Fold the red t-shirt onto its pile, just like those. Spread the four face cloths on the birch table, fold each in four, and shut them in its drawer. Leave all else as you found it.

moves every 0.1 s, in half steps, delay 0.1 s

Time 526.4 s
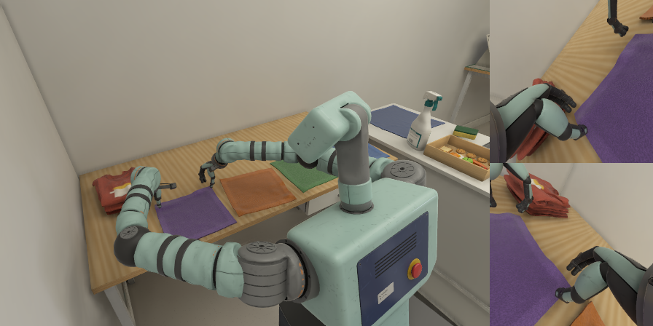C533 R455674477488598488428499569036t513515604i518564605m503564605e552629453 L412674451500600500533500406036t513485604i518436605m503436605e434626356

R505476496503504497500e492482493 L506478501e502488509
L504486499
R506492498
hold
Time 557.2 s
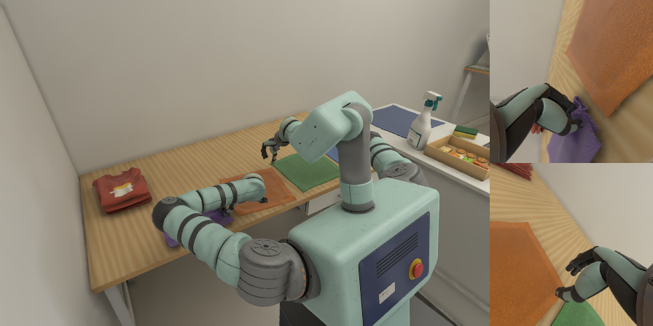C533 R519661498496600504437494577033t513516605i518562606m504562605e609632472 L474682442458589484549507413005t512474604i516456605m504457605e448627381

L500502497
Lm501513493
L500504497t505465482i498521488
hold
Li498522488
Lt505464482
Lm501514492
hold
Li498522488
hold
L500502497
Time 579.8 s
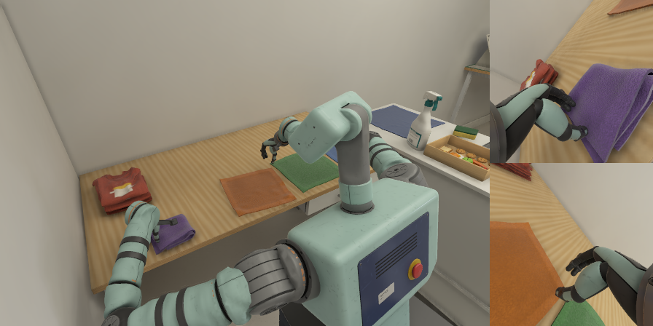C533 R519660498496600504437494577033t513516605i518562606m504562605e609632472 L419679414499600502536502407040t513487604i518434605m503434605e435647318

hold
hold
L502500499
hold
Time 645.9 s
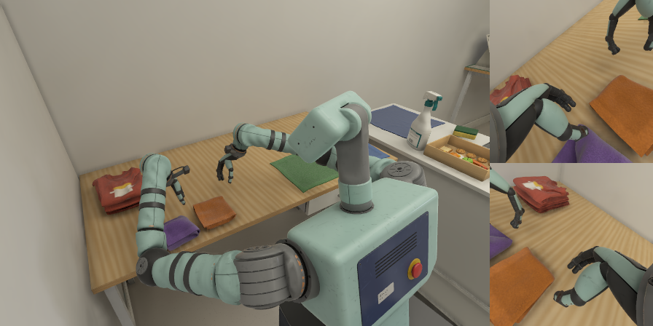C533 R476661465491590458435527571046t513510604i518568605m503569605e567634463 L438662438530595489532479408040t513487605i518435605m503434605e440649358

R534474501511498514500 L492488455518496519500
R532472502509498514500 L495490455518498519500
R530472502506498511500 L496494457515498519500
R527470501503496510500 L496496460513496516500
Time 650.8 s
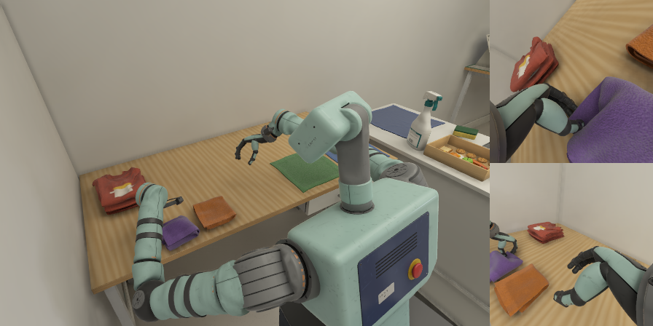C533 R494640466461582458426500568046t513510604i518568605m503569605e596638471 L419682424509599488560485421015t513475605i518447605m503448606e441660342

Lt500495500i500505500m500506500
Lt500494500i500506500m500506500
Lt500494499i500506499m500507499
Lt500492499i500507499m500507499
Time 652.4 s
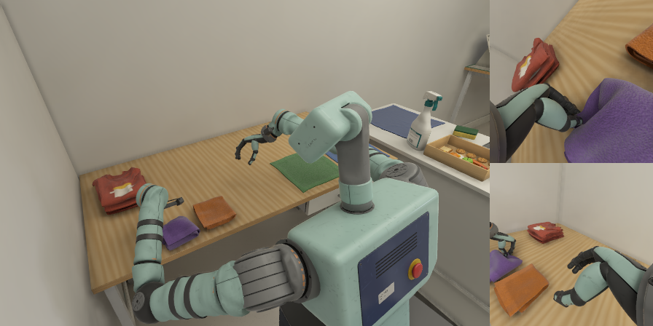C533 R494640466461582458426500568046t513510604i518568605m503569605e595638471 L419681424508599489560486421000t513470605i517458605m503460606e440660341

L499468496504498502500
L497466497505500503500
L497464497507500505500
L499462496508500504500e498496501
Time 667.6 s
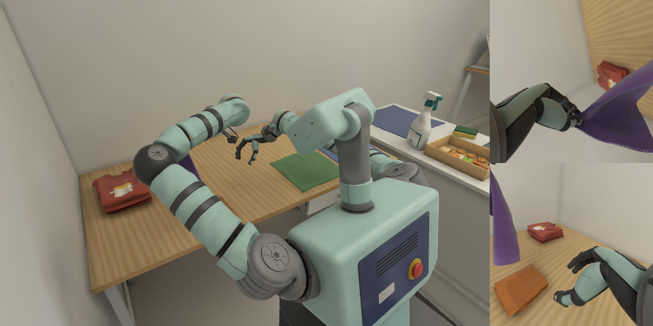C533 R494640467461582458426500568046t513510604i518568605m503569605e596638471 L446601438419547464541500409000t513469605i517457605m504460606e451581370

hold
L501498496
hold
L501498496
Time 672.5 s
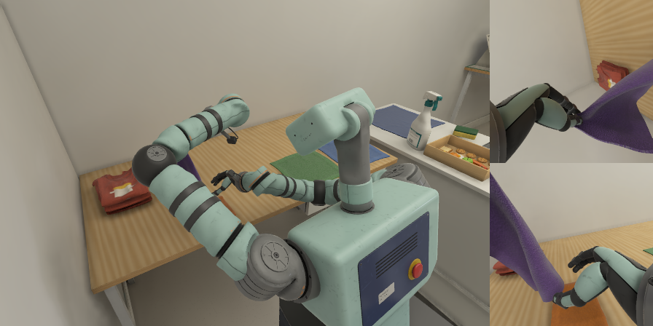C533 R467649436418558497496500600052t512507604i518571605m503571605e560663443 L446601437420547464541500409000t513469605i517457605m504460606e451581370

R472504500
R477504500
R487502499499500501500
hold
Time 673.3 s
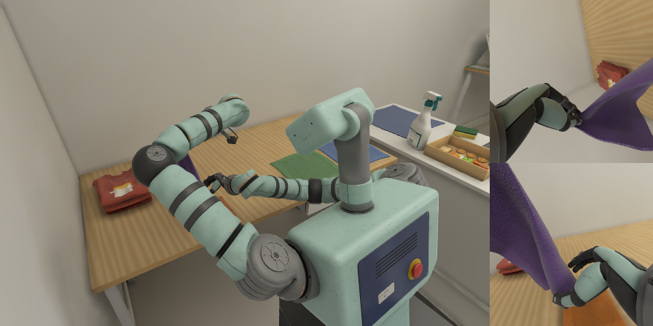C533 R460652436418557496496500600052t512507604i518571605m503571605e557660442 L446601437420547464541500409000t513469605i517457605m504460606e451581370

hold
hold
hold
hold
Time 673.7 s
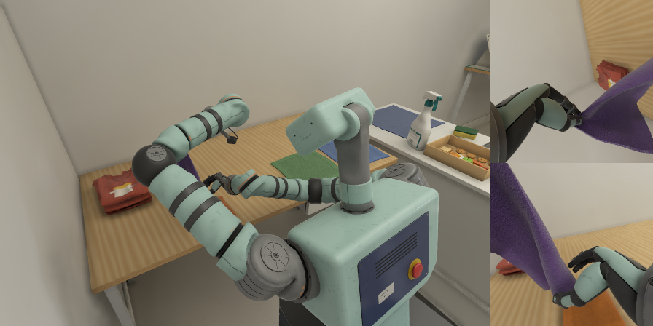C533 R460652436418557496496500600052t512507604i518571605m503571605e557660442 L446601437420547464541500409000t513469605i517457605m504460606e451581370

hold
hold
hold
hold
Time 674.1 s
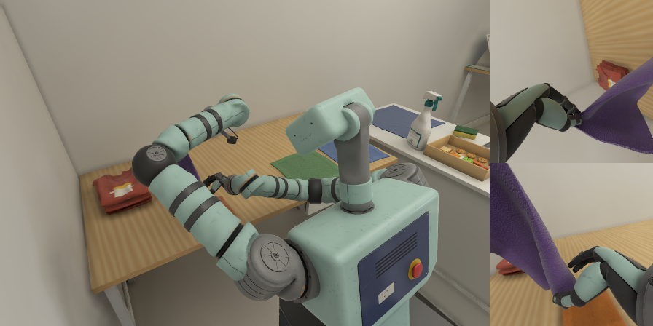C533 R460652436418557496496500600052t512507604i518571605m503571605e557660442 L446601437420547464541500409000t513469605i517457605m504460606e451581370

hold
hold
hold
hold
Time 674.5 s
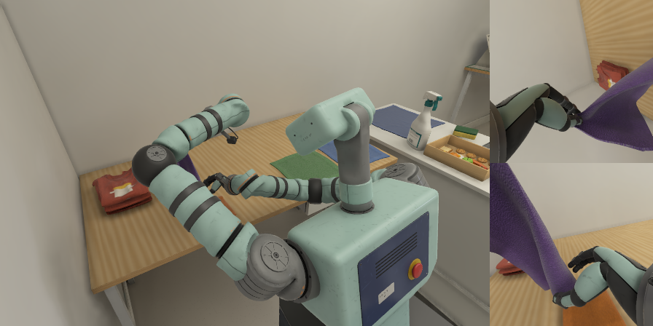C533 R460652436418557496496500600052t512507604i518571605m503571605e557660442 L446601437420547464541500409000t513469605i517457605m504460606e451581370

R503496497t500507500i500495500m500495500
R501496496
R501496496i500495500
R501496496t500505500i500495500m500495500e499492507
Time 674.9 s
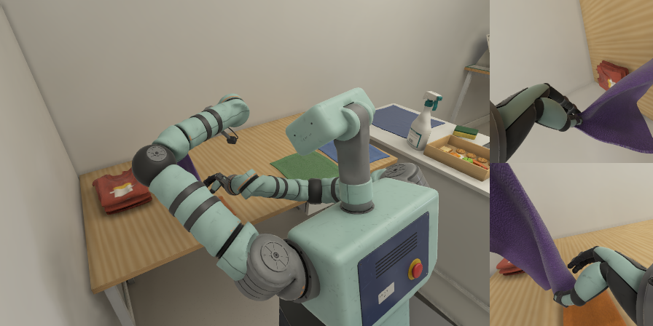C533 R460651436418557496496501600044t512511604i518568605m503568605e557660442 L446601437420547464541500409000t513469605i517457605m504460606e451581370

Ri500495500e499492507
Rt500503500i500495500m500495500
Rt500503500i500495500m500496500
Rt500503500i500495500m500496500
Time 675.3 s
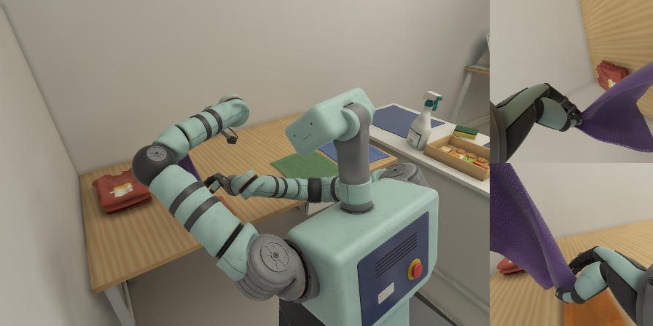C533 R460651436418557496496500600035t513516604i518563605m503563605e556660442 L446601437420547464541500409000t513469605i517457605m504460606e451581370

Rt500503500i500495500m500496500
R501498499t500503500i500495500m500496500
Rt500503500i500495500m500496500
Rt500503500i500495500m500496500
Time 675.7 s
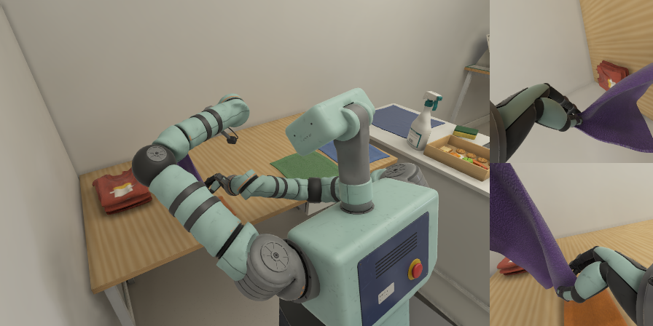C533 R460652436418557496496500600026t513519604i518557605m503558605e556660442 L446601437420547464541500409000t513469605i517457605m504460606e451581370

Rt500503500i500495500m500496500
Rt500503500i500495500m500496500
Rt500503500i500495500m500496500
Rt500504500i500495500m500496500
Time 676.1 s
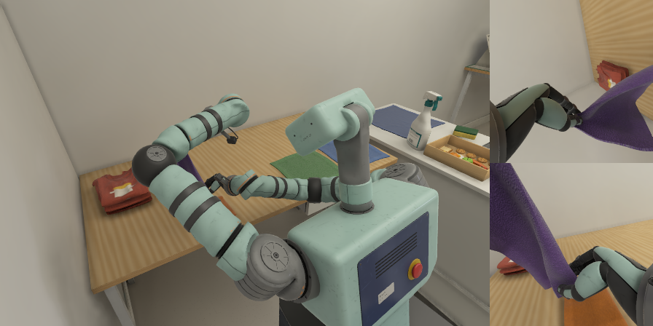C533 R460652436418557496496500600018t513522604i518551605m503554605e556660442 L446601437420547464541500409000t513469605i517457605m504460606e451581370

Ri500495500m500496500
Rt500504500i500494500m500495500
Rt500504500i500494499m500495500
Rt500504500i500494499m500495500
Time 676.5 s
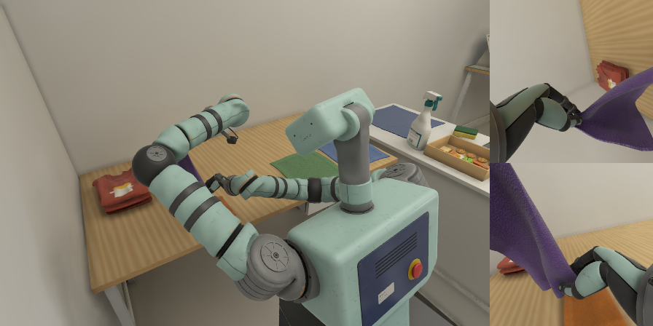C533 R460652436418557496496500600008t513526604i518545606m503548605e556660442 L446601437420547464541500409000t513469605i517457605m504460606e451581370

Rt500504500i500494498m500495500
Rt500505500m500495500
Rt500506500m500494500
Rt500502499m500494499
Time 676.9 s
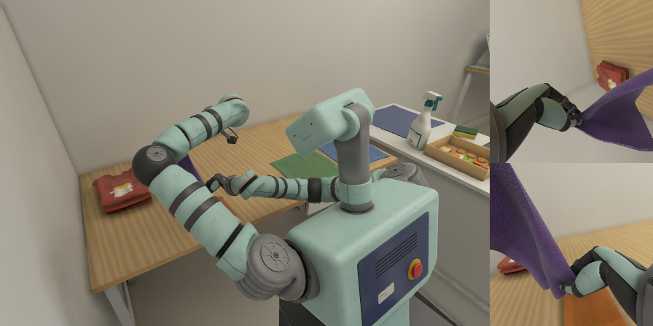C533 R460652436418557496496500600004t513526605i518542605m503545606e556660442 L446601437420547464541500409000t513469605i517457605m504460606e451581370

Rt500511497i499494498m500495498
Rt502525490i498486493m501491494
Rt504537482i497479488m501488492
Rt505538480i497477487m501487492
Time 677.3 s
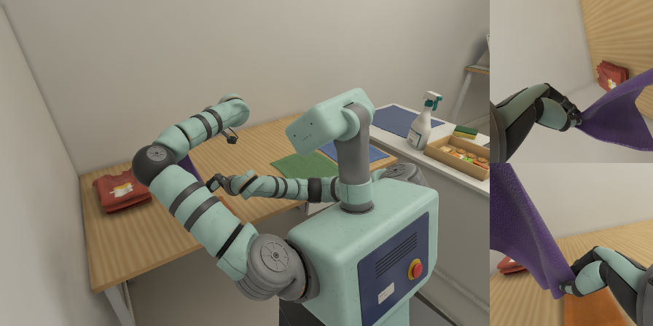C533 R460652436418557496496500600002t513526605i518541605m503542606e556660442 L446601437420547464541500409000t513469605i517457605m504460606e451581370

hold
Rt505536481
hold
hold
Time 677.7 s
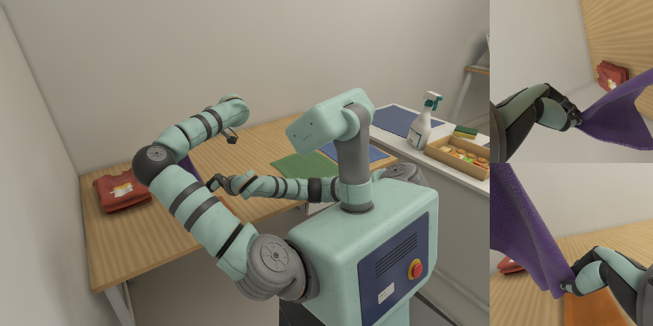C533 R460652436418557496496500600001t513528605i518541605m504542606e556660442 L446601437420547464541500409000t513469605i517457605m504460606e451581370

Rt505537481
hold
hold
Rm500486492
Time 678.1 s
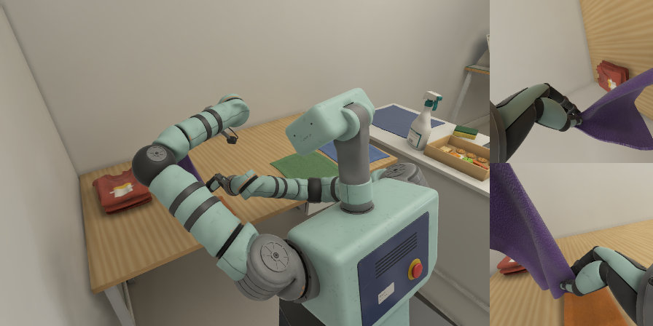C533 R460652436418557496496500600001t513528605i518541605m504543606e556660442 L446601437420547464541500409000t513469605i517457605m504460606e451581370

hold
Rt505537480i497477486
hold
R506496500
R511492503501498496500 L504496499500500497500
R518488507501494493500 L506496500503500494500
R523486511500494492500 L508496500504498493500
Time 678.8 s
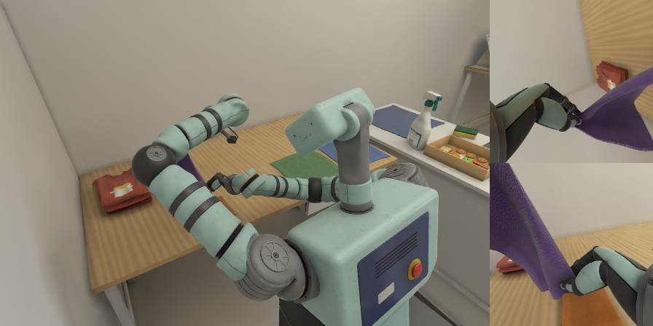C533 R461651436419559496495500600001t513528605i518541605m504543606e557660443 L446601437420548464541499409000t513469605i517457605m504460606e451581370

R524486513500494489500 L508496500503498492500
R525486514500494489500 L508498500503500492500
R528486514500494489500 L508500500504500490500
R531484514501492487500e514490520 L510500499506498489500
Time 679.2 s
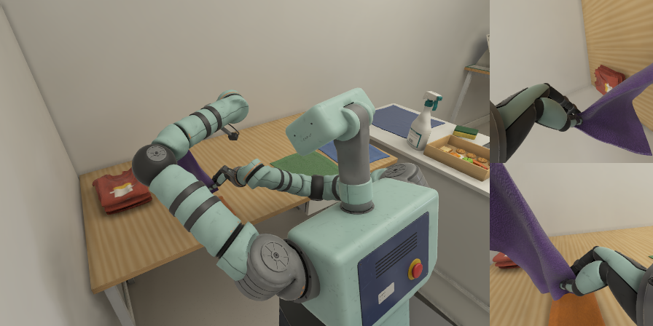C533 R466649439425565492490501599001t513528605i518541605m504543606e559659445 L447601438424555465542499409000t513469605i517457605m504460606e451581370

R532482516501492487500e515488521 L511498500506498489500
R532484516501492487500e515490518 L513500501504500487500
R534484517503492486500 L514502500504500487500
R537484517501492484500 L513504499504498487500
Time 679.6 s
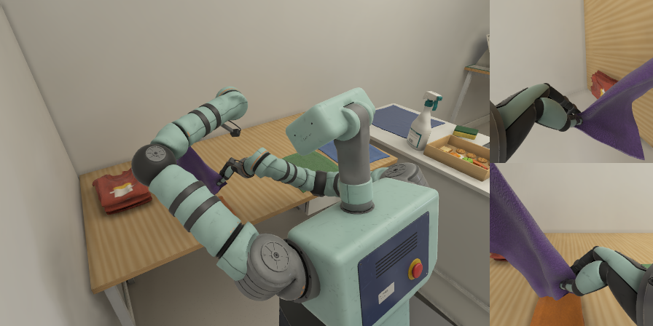C533 R473646443432573488484501599001t513528605i518541605m503543606e562658449 L449602438430563466542499409000t513469605i517457605m504461606e451581369

R538484519501492484500 L514504500506498486500
R538486519501492484500 L516504501506498486500
R538486519501492484500 L517506500506498486500
R540488517501490484500 L520508500506498486500
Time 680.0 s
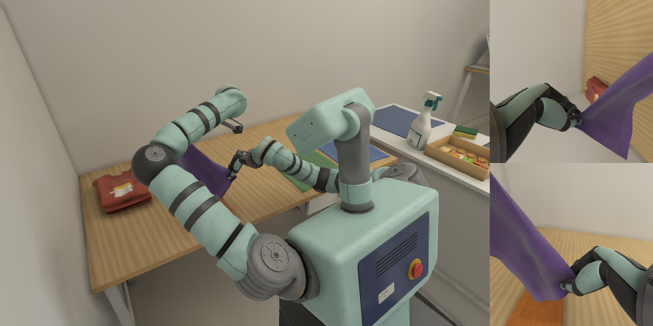C533 R482644447442580485478502597001t513528605i518541605m503543606e565656452 L452604439438571468544498410000t513469605i517457605m504461606e451581369

R540488517503490486500 L518508501506498486500
R541490519504492484500 L520508503506498483500
R542494520503492483500 L520508500506498483500
R541494519501492484500 L521508502507498484500
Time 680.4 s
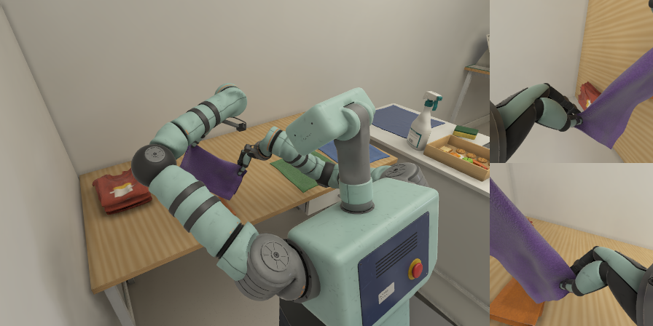C533 R491643452453587483471503596001t513528605i518541605m503543606e569653457 L456607440447580470545496411000t513469605i517457605m504461606e451581369

R541494519503492486500e537468534 L521510502507498484500
R542496517504492484500e544458538 L524514502506498483500
R544494519503492483500e545456534 L524518502506498483500
R542494517501492484500e544460527 L527520502506498483500
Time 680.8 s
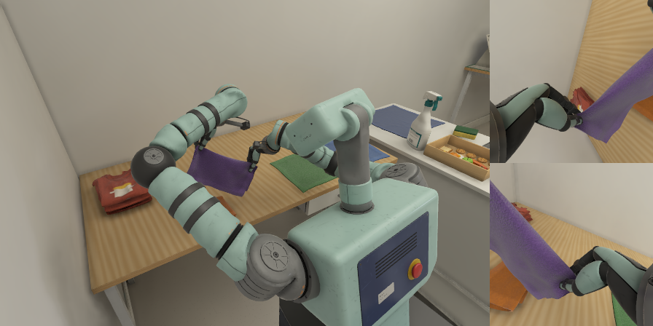C533 R500643456465592483465504594001t513528605i518541605m503543606e578647464 L461611441458587474545495411000t513469605i517457605m504461606e450582369

R541496516503494486500 L527522502506498483500
R541496516503494486500 L528522500506498483500
R541496516503492486500 L530524502506498483500
R540496514503492486500 L530528502506498483500
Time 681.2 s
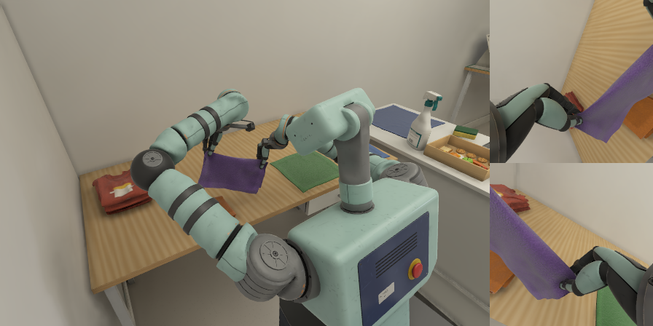C533 R510642460476596484461506592001t513528605i518541605m503543606e587639469 L468617442470593477546493412000t513469605i517457605m504461606e449584370

R540496514503492486500 L531528503506498483500
R540496511503494486500e535474510 L531528503504496484500
R540496511501494487500e535476507 L531530500504496484500
R538496513501494487500 L531530500506498486500
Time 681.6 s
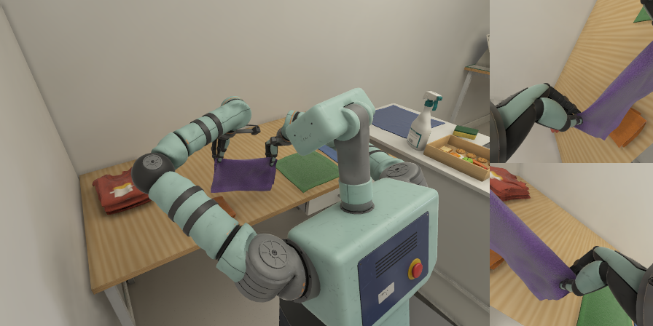C533 R519643464487598485457508590001t513528605i518541605m503543606e595634471 L475624443482596480547491412000t513469605i517457605m504461606e449587371

R534498511501494487500 L531530500506498486500
R532498510503494489500 L530528502504498484500
R532498510501496490500 L530528502503498486500
R531498509501496490500 L528528500504496487500
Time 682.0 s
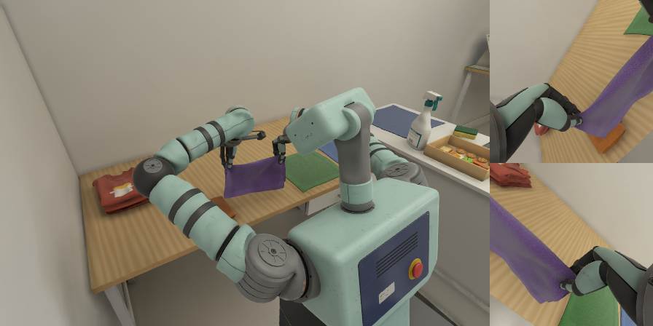C533 R527643467496599486454511588001t513528605i518541605m503542606e602630472 L482632444493598484547489413000t513469605i517457605m504461606e448591373

R530496507501496490500 L527526502503496489500
R527496507501496490500e514502500 L525524500503498489500
R524496507501496493500 L523524500504498490500
R523498506501496493500 L523522500504498490500
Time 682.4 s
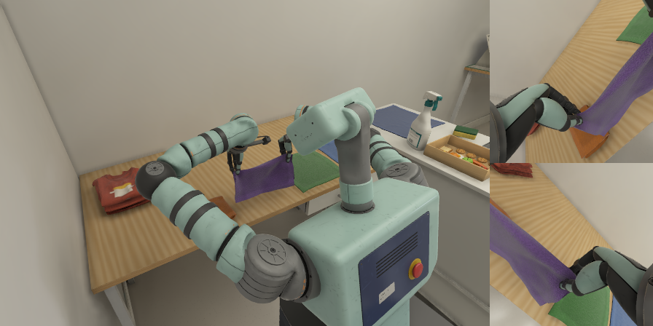C533 R533643469504599487452513587000t513528605i518541605m503542606e607628472 L488638444502599486548487414000t513469605i517457605m504461606e448595375

R520496503501498493500 L518516499503498492500
R511496500 L511508497
hold
hold
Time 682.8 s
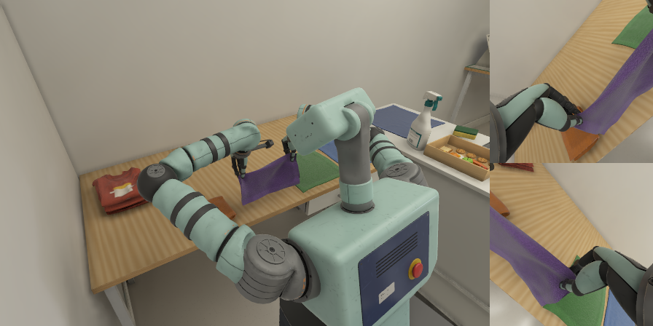C533 R537643470507599488451514586000t513528605i518541605m503542606e610627472 L491642445507599487549486414000t513469605i517457605m504461606e447598376

hold
hold
L499496499
R497496497
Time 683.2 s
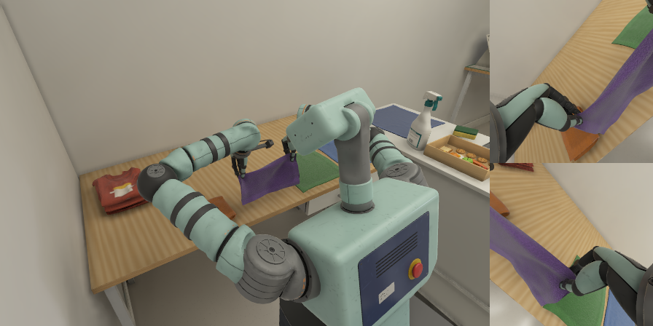C533 R537643470507599488451514586000t513528605i518541605m503542606e610627472 L491642445507599487549486414000t513469605i517457605m504461606e447598376

L499496499
hold
hold
hold
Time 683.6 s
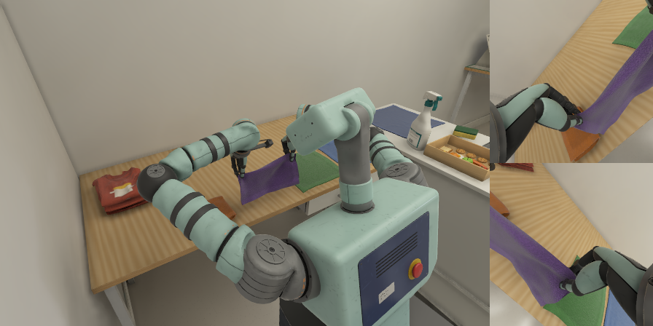C533 R536643470507599488451514586000t513528605i518540605m503542606e610627472 L491642445507599487549486414000t513469605i517457605m504461606e447598376

E493507
E474525
E456544
E451549
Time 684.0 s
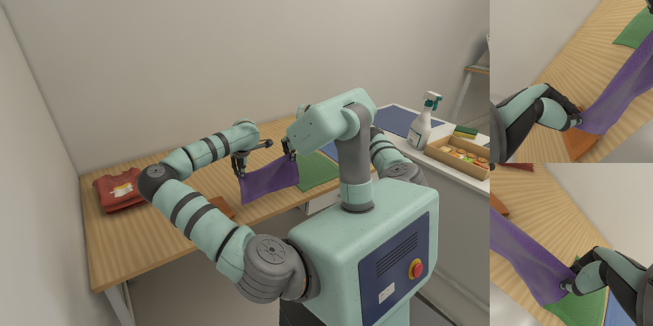C533 R536643470507599488451514586000t513528605i518540605m503542606e610627472 L491642445507599487549486414000t513469605i517457605m504461606e447598376

E465535
hold
hold
hold
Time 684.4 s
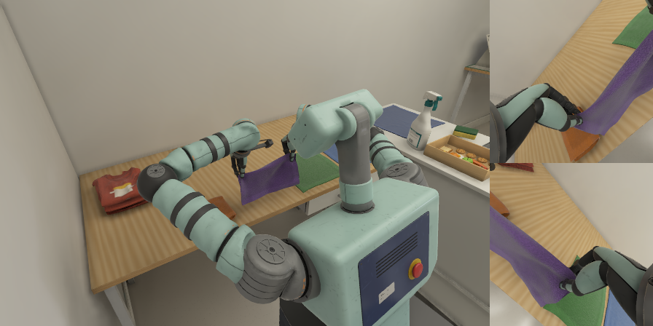C533 R536643470507599488451514586000t513528605i518540605m503542606e610627472 L491642445507599487549486414000t513469605i517457605m504461606e447598376

hold
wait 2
R504500486 L504500486498500499500
R508504474497500498500 L509502472497500498500
R509504468494500498500 L511504466495500497500
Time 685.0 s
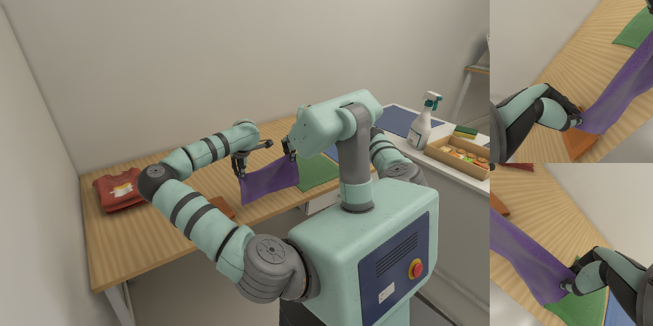C533 R536643469507599488451514586000t513528605i518540605m503542606e610627472 L491642444507599487549485414000t513469605i517457605m504461606e447598375

R511506466494500498500 L511508466495500497500
R512510464495500497500 L511510466495500497500
R512514464493500496500e500504500 L512512464492500497500
R512516464493500496500e500510500 L512514464492500497500
